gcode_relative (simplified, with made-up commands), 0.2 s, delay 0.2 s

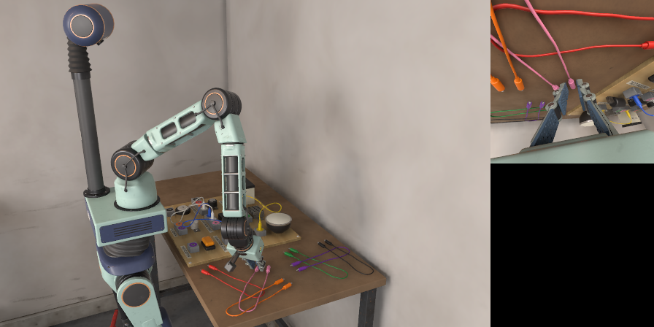R 357 -227 27, 44 42 -79, -68 74 1, 22. Base. Camera -218 -1410 873, 39 85 -35, 91 -42 -1

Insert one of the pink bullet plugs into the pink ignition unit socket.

G91 G1 X0.2 Y-0.2 Z-1.0
